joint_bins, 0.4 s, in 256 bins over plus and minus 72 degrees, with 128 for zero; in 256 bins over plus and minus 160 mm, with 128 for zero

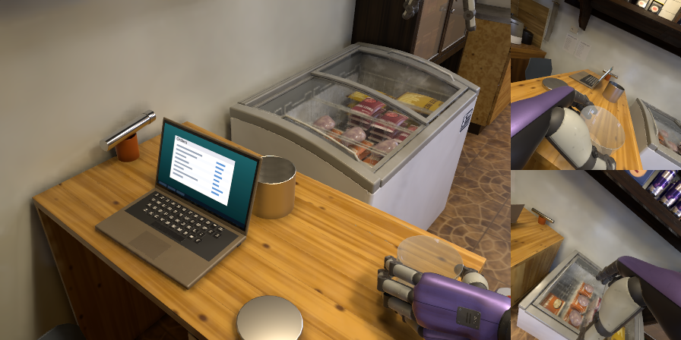R joints 85 9 -55 96 45 -113 64, 767 -1 1331, 0 0 -100, 100 0 0, 168, tips 26 -19 216, 37 182 218, 7 183 219, -22 184 213, -49 181 180. L joints -45 26 49 118 102 -45 12, 434 669 982, 51 -72 -47, -82 -57 -1, 130, tips 27 -5 218, 37 -162 219, 7 -161 219, -22 -155 213, -48 -155 192. Torso joints 575. Camera 244 1473 1765, 54 -62 -57, -76 -65 0

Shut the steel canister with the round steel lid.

128 128 128 128 128 128 128 255 128 128 128 128 128 128 128 128 128 128 128 128 128 128 128 126 129 139 122 137 118 124 255 127 144 127 128 114 127 128 112 128 128 110 128 127 110 120 128
